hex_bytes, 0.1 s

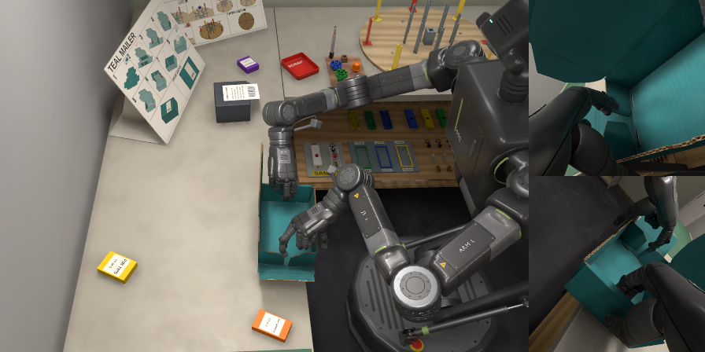R 83 1123 929, -5 99 -11, 16 -10 -98, 6, tips 17 38 123, 26 60 125, 7 57 125, -10 42 56, -22 42 51. L 125 1106 734, -3 95 -32, 97 10 22, 90, tips 15 6 124, 23 -99 126, 6 -99 125, -10 -40 66, -22 -39 59. Base. Camera 1922, 2 75 66, 100 -2 0

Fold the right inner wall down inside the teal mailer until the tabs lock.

7A87AD803800800800FEB80080080080080080080080080080080080080080080084D7A57F28008008000CF800800800800800800800800800800800800800800800800800800
